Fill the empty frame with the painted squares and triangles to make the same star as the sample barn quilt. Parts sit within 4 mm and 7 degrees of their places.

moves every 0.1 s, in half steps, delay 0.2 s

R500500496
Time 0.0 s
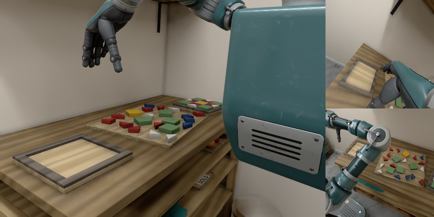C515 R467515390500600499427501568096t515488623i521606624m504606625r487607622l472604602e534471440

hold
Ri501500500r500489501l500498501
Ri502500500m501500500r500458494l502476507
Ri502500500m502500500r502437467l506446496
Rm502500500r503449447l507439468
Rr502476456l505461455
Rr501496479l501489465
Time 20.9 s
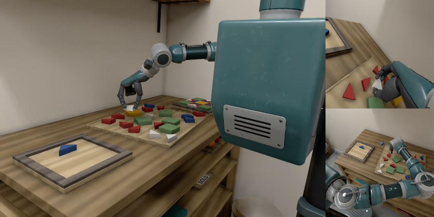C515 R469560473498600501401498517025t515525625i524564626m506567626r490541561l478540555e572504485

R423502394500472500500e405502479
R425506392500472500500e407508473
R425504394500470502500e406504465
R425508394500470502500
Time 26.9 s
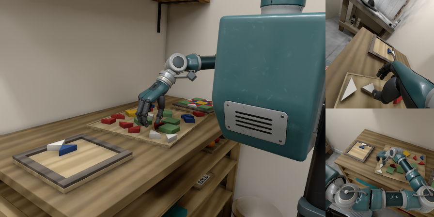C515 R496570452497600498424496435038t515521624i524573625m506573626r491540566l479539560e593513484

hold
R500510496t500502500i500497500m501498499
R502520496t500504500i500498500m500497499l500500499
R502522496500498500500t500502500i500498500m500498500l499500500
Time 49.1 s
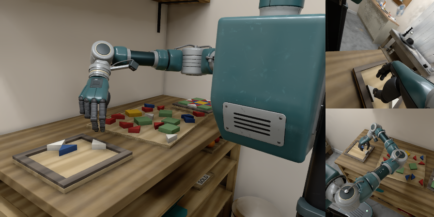C515 R461562419502600497516497401030t515524624i524570625m506570625r490540566l478539559e529516468

R542510470498432496500e465504470
R542512470498432496500e467504470
R537514474500442496500e473504475
R529514477500452496500e479496479
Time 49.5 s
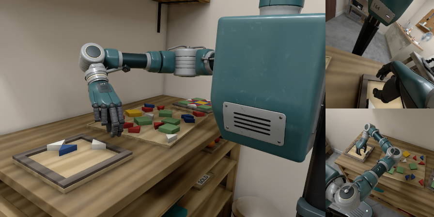C515 R470564413506600497562494422030t515524624i524570625m506570625r490540566l478539560e522517462

R521512483500466498500e483482485
R515512489500478498500e490486491
R508508494
hold
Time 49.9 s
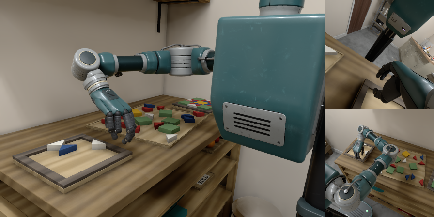C515 R476567409508600499581493442030t515524624i524570625m506570625r490540566l478539560e518515459

R500500498500500500500
hold
R500496498
R500484498502500500500
R500470496502502500500
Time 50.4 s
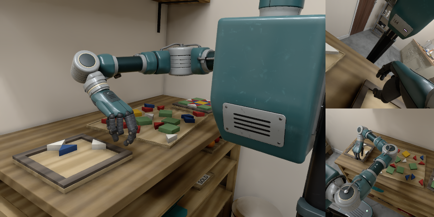C515 R476567409509600499582492443030t515524624i524570625m506570625r490540566l478539560e518515459

R498470492500512500500
R495476488498526502500
R491484484498540502500
R489490479500552502500e525496523
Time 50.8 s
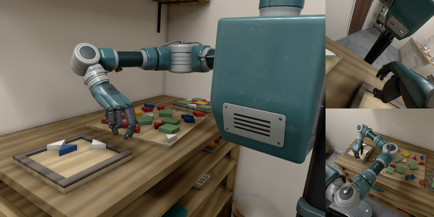C515 R475562408508600499578493438030t515524624i524570625m506570625r490540566l478539560e518513459

R487494475498562502500e531498528
R485494473498568504500e536498532
R485496471500572504500e538498532
R485496471500574504500e539496530
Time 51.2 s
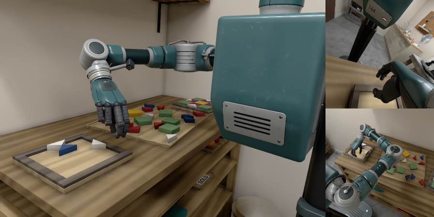C515 R472560404506600495547493412030t515524624i524570625m506570625r490540566l478539560e523513464

R484496469498574504500e539492528
R484498469500572504500e533478524
R484500469502572504500e527466519
R484500469502572504500e516450509
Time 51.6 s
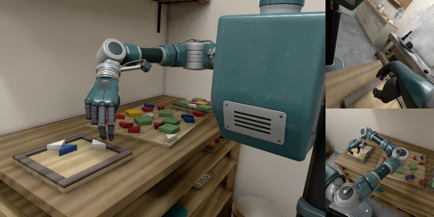C515 R469559398501600493494493400030t515524624i524570625m506570625r490540566l478539560e531511471

R486498469502566504500
R487500471502560504500
R489500473502558504500e489448485
R489502475502558502500e483488487
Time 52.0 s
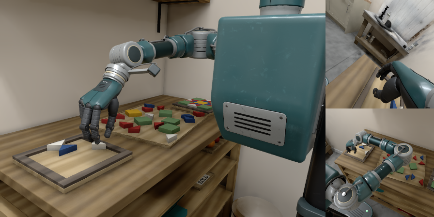C515 R465559392495600497442495419030t515524624i524570625m506570625r490540566l478539560e534497472

R487502473500558502500e475526487
R483502473502562502500e461534476
R481502471502570502500
R480502467502574502500
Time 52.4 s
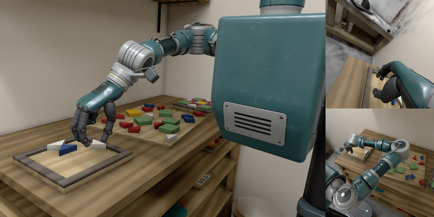C515 R462560388494600500416495445030t515524624i524570625m506570625r490540566l478539560e531497469

R482502465502574502500
R482506467504574500500
R482508469504572500500e430536416
R483510473504564500500
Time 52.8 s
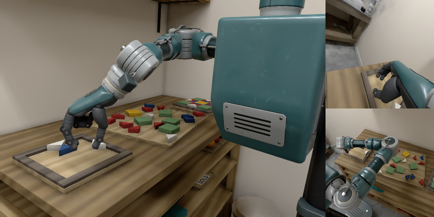C515 R458561381495600506400495503030t515524624i524570625m506570625r490540566l478539560e514502454

R489512479502552498500e459562434
R493512486502538498500
R497510490502526498500
R498506494
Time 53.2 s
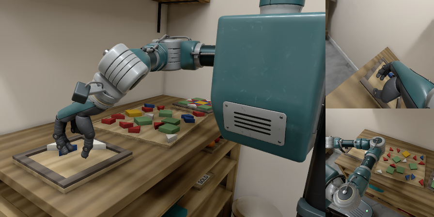C515 R455563376498600509409495541030t515524624i524570625m506570625r490540566l478539560e504513440

R502504496500504500500
R502500500
hold
hold
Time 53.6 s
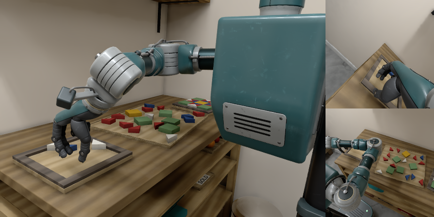C515 R454564376499600509412495546030t515524624i524570625m506570625r490540566l478539560e503513438

hold
R498492500500486500500
R492486502500472500500
R486488505500458502500
R482494505498446502500
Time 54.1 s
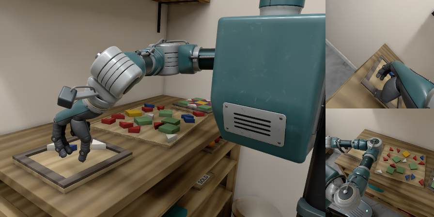C515 R454563376499600509410495543030t515524624i524570625m506570625r490540566l478539560e504513439

R478498507498436502500e537494558
R476500509498430502500e539494556
R474504509498426500500e537500550
R474508509496426500500e534504542
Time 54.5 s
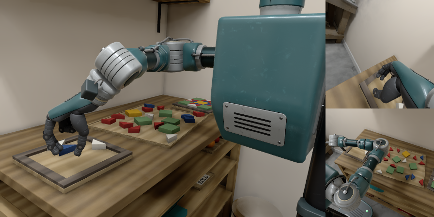C515 R449562377494600507400495499030t515524624i524570625m506570625r490540566l478539560e511510451

R474510509496426500500
R474512509496426500500e513498515
R476512507496436500500e504502504
R480512505496450500500
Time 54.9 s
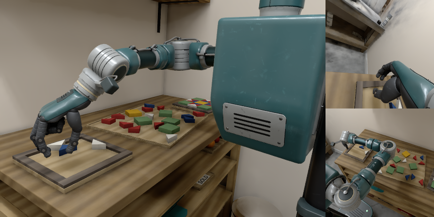C515 R444563379493600502412495453030t515524624i524570625m506570625r490540566l478539560e516511457

R486514501496464500500
R492514500498474500500
R498510500500486500500
hold
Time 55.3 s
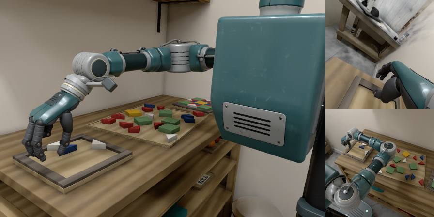C515 R439566380494600496438493422030t515524624i524570625m506570625r490540566l478539560e516515456

R500500498
hold
R502498498
R502482498
R502466496502500500500
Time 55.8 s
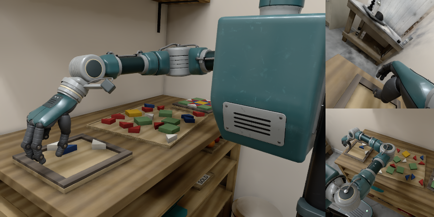C515 R439567380494600496441493419030t515524624i524570625m506570625r490540566l478539560e515516456

R503464488506498496500
R503468478512494491500
R506478464521492485500
R508488454529490481500e451450431
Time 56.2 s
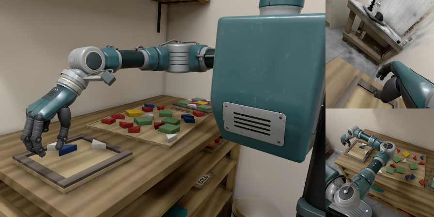C515 R439562380495600497442495419030t515524624i524570625m506570625r490540566l478539560e515512455

R511498446533486478500e448450413
R511504442537486478500e449462399
R511512446535488480500e457494404
R508516456529490485500e470516422
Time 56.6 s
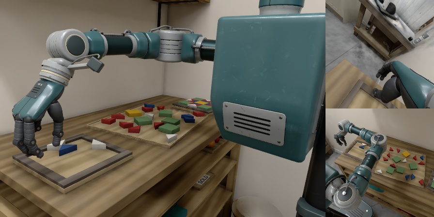C515 R441559372508598517449518416030t515524624i524570625m506570625r490540566l478539560e505502442

R507522472518492491500e477542443
R505520484512496495500
R504512494
Re500530494
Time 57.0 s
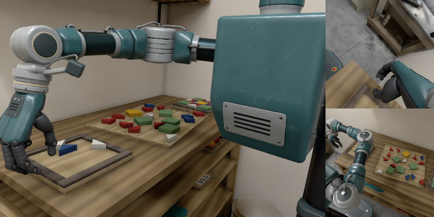C515 R443563363518590539460543419030t515524624i524570625m506570625r490540566l478539560e497506423

R504498500500500500500
hold
hold
hold
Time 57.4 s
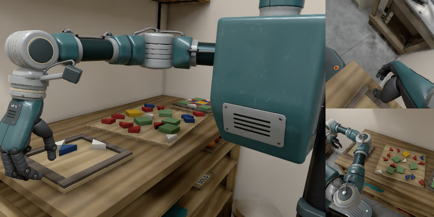C515 R443563362518590540461544419030t515524624i524570625m506570625r490540566l478539560e497507422

hold
hold
R504500498
R504500498500498500500
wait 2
R503486510498510502500t500497500i500503500m500503500e503510516
